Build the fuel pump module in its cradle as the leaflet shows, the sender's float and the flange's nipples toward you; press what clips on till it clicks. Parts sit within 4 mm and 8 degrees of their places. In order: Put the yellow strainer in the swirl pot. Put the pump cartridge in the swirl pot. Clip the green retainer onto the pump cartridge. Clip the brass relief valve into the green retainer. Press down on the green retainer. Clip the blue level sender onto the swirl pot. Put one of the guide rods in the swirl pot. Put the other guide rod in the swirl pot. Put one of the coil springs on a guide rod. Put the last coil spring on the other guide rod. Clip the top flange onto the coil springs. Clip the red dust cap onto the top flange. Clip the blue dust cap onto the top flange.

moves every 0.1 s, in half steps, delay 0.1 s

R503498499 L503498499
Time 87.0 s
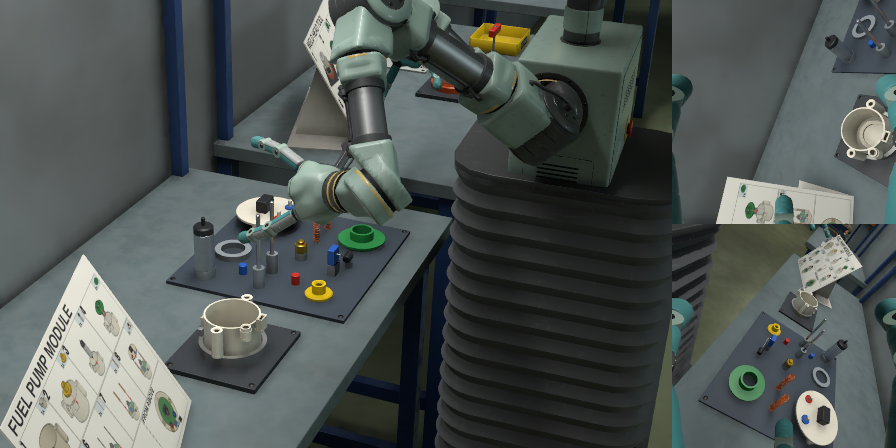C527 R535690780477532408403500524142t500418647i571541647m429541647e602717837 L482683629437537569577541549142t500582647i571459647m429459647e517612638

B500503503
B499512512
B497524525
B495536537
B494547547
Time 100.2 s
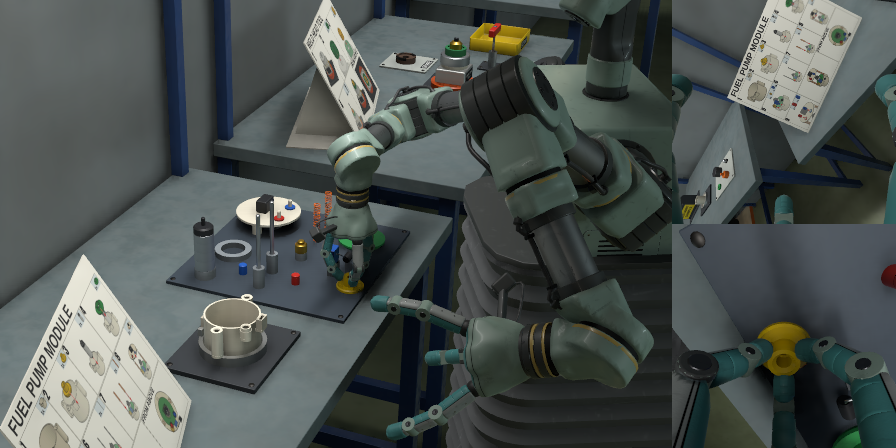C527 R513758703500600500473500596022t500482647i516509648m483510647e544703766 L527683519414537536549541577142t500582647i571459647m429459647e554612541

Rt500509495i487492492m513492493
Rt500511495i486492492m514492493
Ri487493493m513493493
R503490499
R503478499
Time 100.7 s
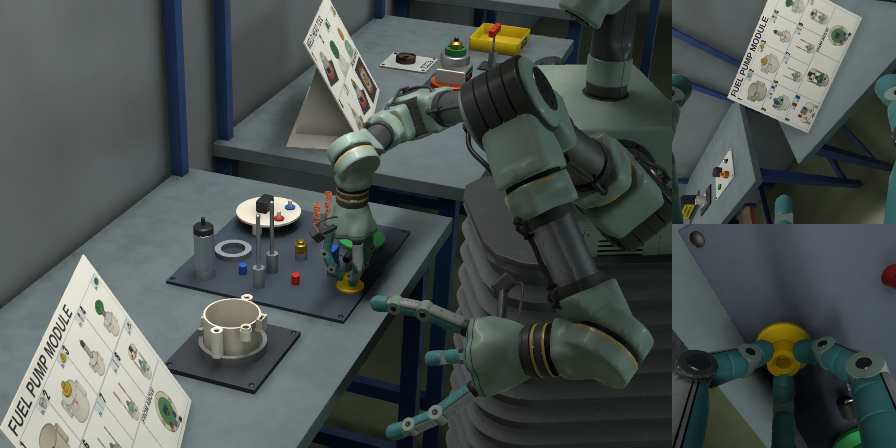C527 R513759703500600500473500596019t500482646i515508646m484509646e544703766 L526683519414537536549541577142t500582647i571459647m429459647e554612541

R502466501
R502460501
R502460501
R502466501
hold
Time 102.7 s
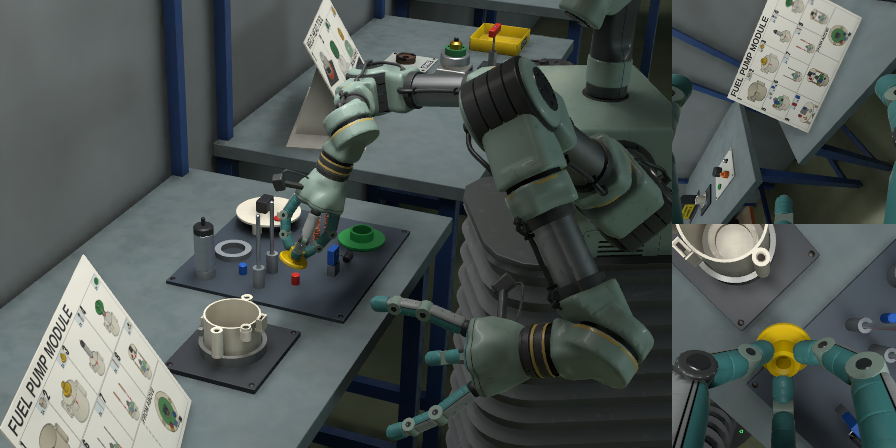C527 R487731676463593492507512599019t500482646i514509646m483509646e523685751 L527683519414537535549541577142t500582647i571459647m429459647e554612541

R417496412492528470500
R424506416497526466500
R430516425502526465500
R436522431505524467500
R448528445506520470500
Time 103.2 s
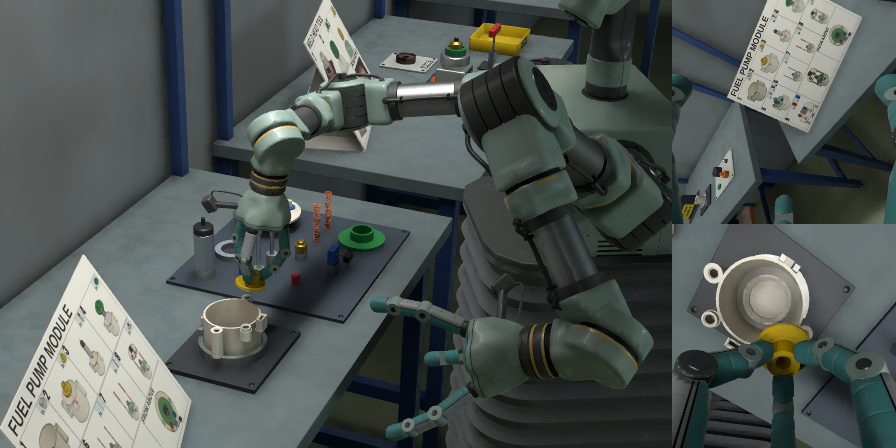C527 R470733656486599494531510595019t500482646i514509646m483509646e510683725 L526683518414537535549541577142t500582647i571459647m429459647e554612541

R462526460506516477500
R480518479505510486500
R492506494
hold
Ri488494494m514493493
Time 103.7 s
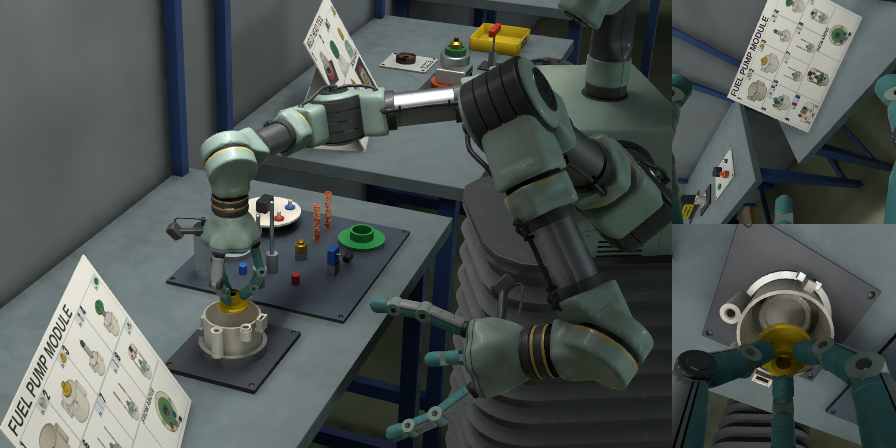C527 R463737649500600499541501591019t500482646i514509646m483509646e506681706 L526683518414537536549541577142t500582647i571459647m429459647e554612541

hold
R502498501
hold
R502506501
R503518502499500502500
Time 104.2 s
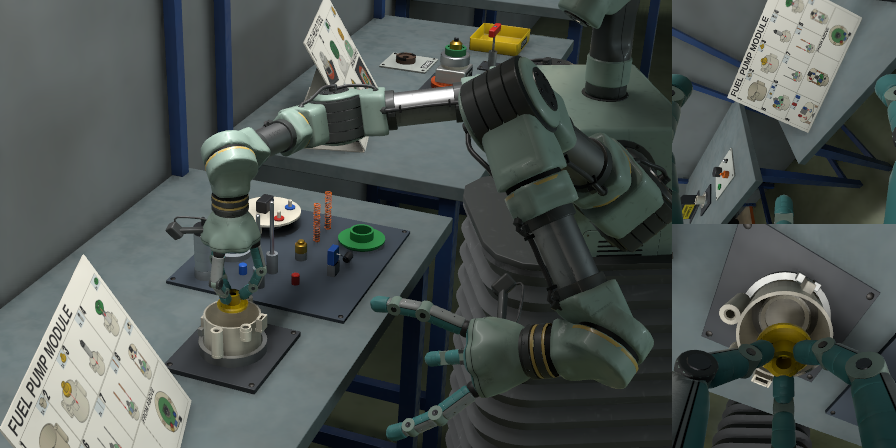C527 R463737649499600499540501591019t500483646i514509646m484509646e506681706 L526683518414537536549541577142t500582647i571459647m429459647e554612541

R503534502
R503544502
R502546501
R502544501
R502536501
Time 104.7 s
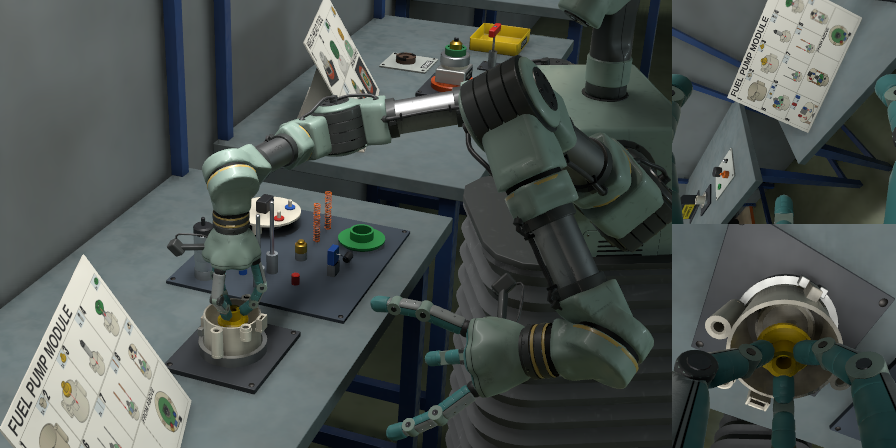C527 R463746649499600498540502591019t500483646i514509646m484509646e507686706 L526683519414537536549541577142t500582647i571459647m429459647e554612541

R502530504
R502520504
hold
R503502502
hold
hold
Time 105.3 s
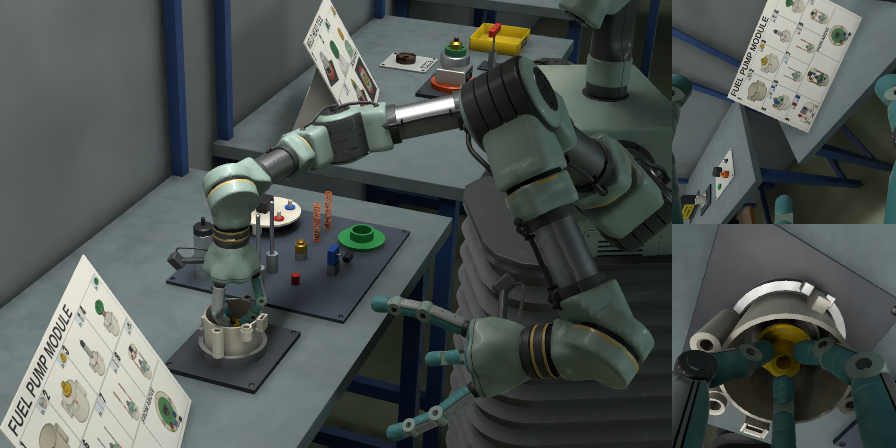C527 R463751649498600498540502591019t500483646i514509646m484509646e508690705 L527683518414537536549541577142t500582647i571459647m429459647e554612541

Rt500505498i494497497m507496497
R503498502t500499500i499500500m501500500
R503494502t500498500i501501500m499501500
R502490504t500498500i503501500m498501500
R502474504t500498500
R504458505499502502500t500501500i500501500m500500499
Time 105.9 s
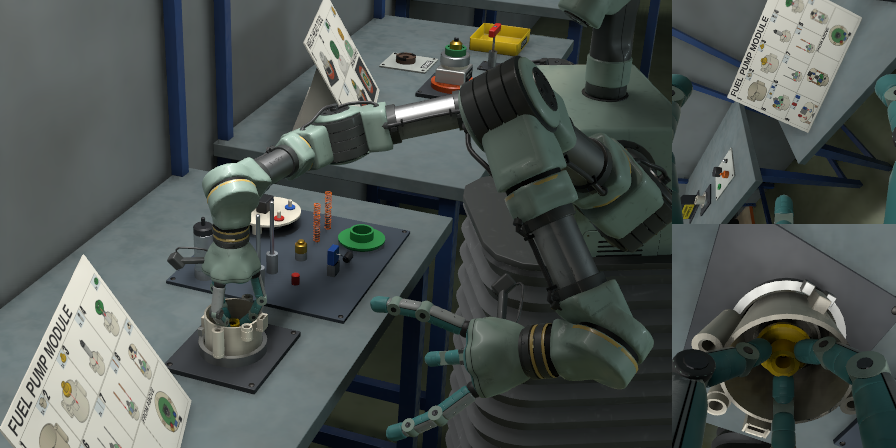C527 R463751649499600499540502591023t500480646i516509646m482509646e508689705 L526683518414537536549541577142t500582647i571459647m429459647e554612541

R502440508497508508500t500493500i508506500m493505500e496480517
R500434517494514513500t500484500i515509500m486509500
R496436531491522520500m487508501e500476556
R492442543489526524500
R490450554487530525500
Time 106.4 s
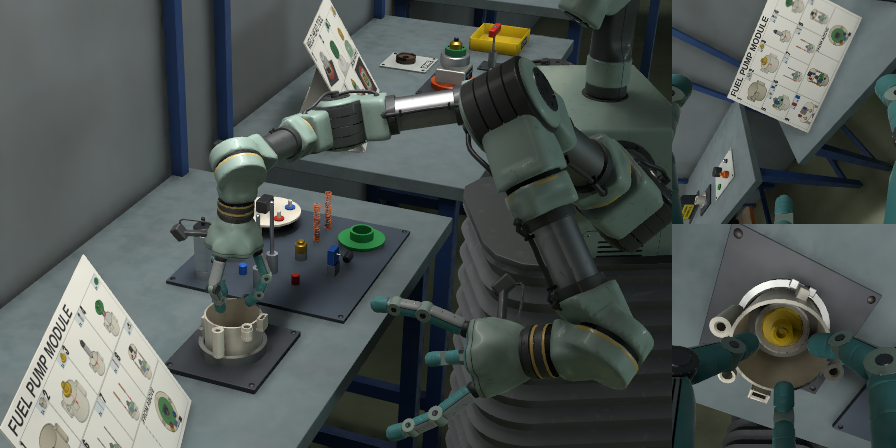C527 R462740651491600496547508588050t500467647i528516646m471516646e508685712 L527683518414537536549541577142t500582647i571459647m429459647e554612541

R487456561487530525500e516492576
R486460566489532524500e517484575
R484464569489532524500
R483466571488532521500
R482468575488534521500e526490569
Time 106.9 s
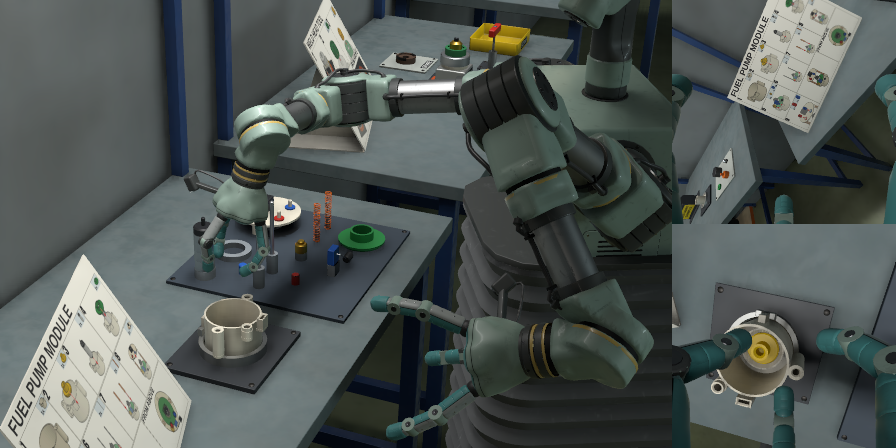C527 R459730664470595492563526573057t500463646i532518646m468518647e511681730 L526683519414537536549541577142t500582647i571459647m429459647e554612541

R479470580488534521500e526488564
R478472585490536518500
R477476591489538512500
R474478594489538505500
R474484598489540502500
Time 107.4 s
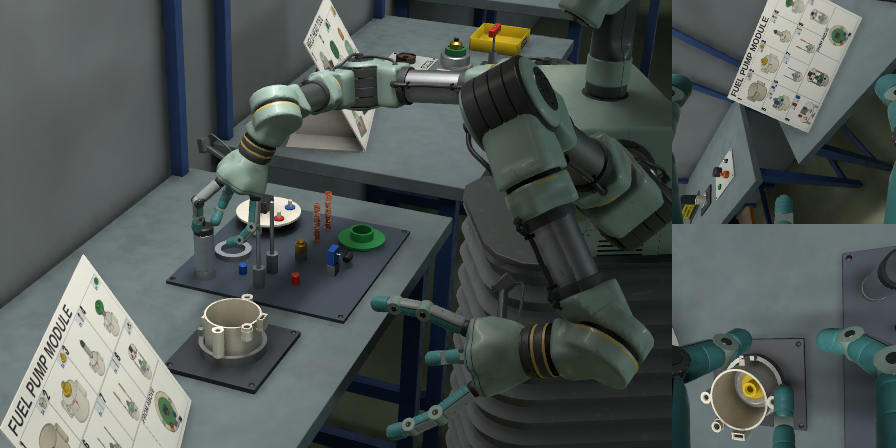C527 R453723682455589494575541551057t500463646i532518646m468518647e518679744 L527683519414537536549541577142t500582647i571459647m429459647e554612541

R471490599490540500500
R474502598490540500500
R474510594490538500500
R479518576492532502500
R486522556493524503500
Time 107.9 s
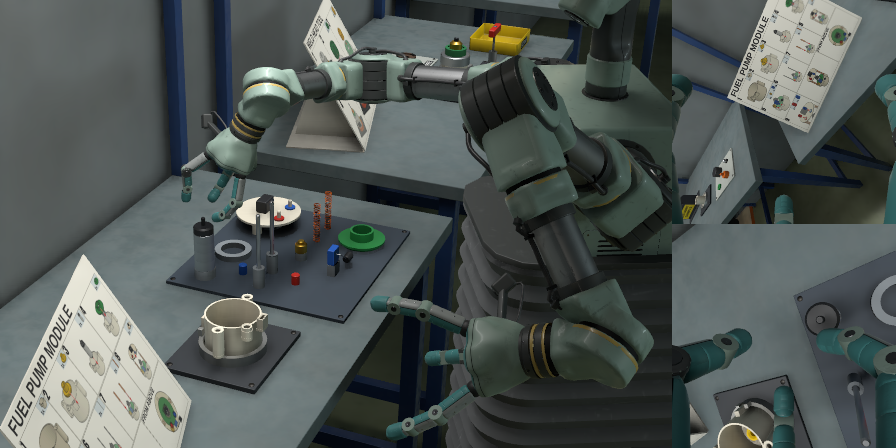C527 R447723704454589501586545522057t500463646i532518646m468518647e524680753 L526683519414537536549541577142t500582647i571459647m429459647e554612541

R494516530496514502500
hold
hold
hold
hold
hold
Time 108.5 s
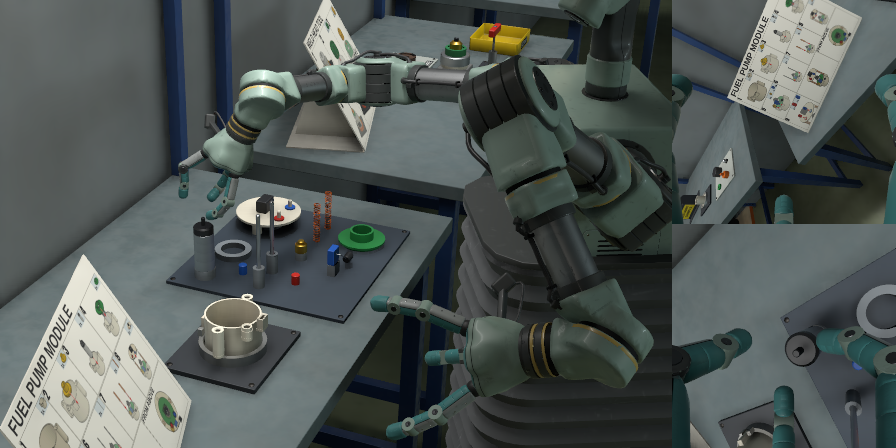C527 R445726712453588503588546511057t500463646i532518646m468518647e526682756 L526683519414537536549541577142t500582647i571459647m429459647e554612541

hold
R503496499
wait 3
R502518501
R502540501
R502566501
R502572501
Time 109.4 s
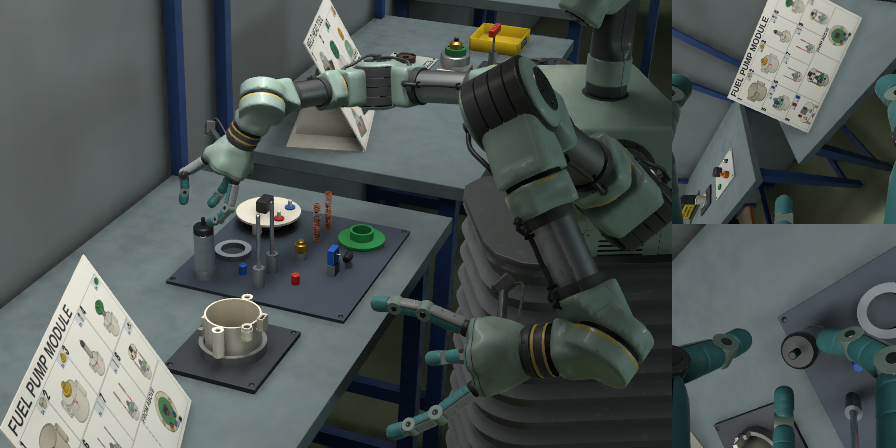C527 R445730711453588504588546511057t500463646i532518646m468518647e526684755 L527683519414537536549541577142t500582647i571459647m429459647e554612541

R502566501
R503548502
R503526502
hold
hold
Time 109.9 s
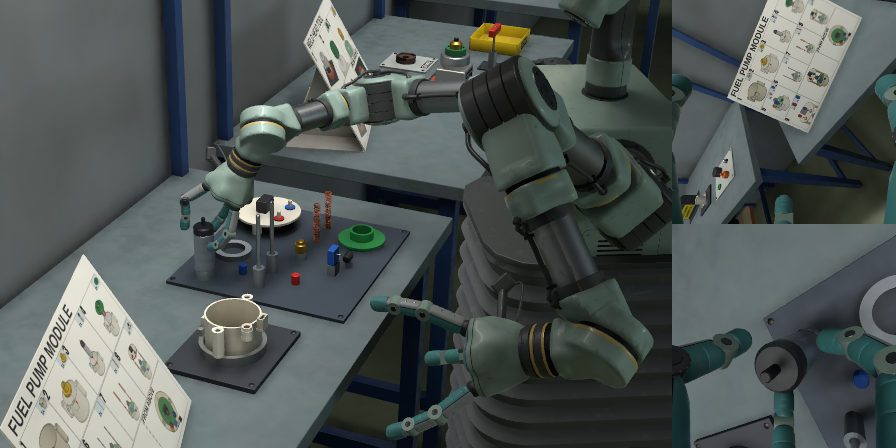C527 R445742711453588503588546511057t500463646i532518646m468518647e527691754 L526683519414537536549541577142t500582647i571459647m429459647e554612541

Rt500504500i497498500m504498500
Ri496498500m505497500
Rt500505500i496498500
Rt500505500i496498500m505497500
Rt500504500i496498500m505497500
Rt500504500i496498500m505497500
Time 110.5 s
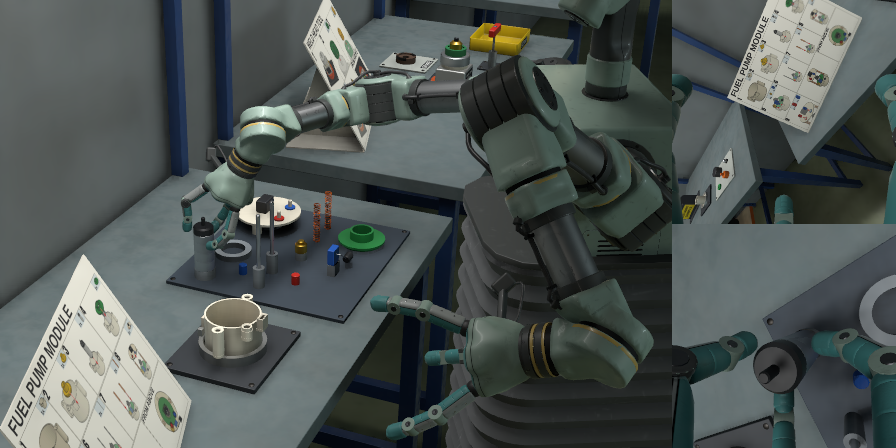C527 R445742711453588503588546511047t500469646i528516646m473515647e527691754 L526683519414537536549541577142t500582647i571459647m429459647e554612541

Rt500504500i496498500m505497500
Rt500499500i496498500m501500499
R502498501t500499500i497498500m500500499
Ri496497500
Rt500508498i492495497m511494497
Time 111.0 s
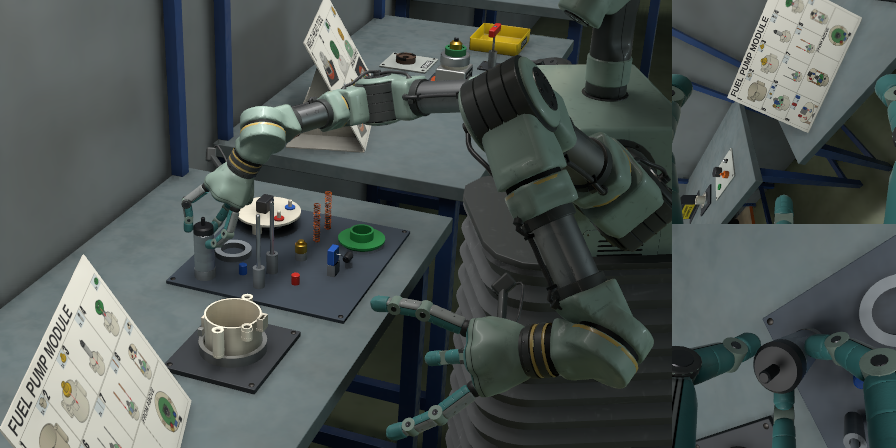C527 R445742711453588504588546511040t500471647i523514647m476514647e527691754 L526683519414537536549541577142t500582647i571459647m429459647e554612541

Rt500516494i483490491m520488491
Rt500520492i478487487m525486487
Rt500515494i482490491m520489490
R502494501
R502486501
R502476501
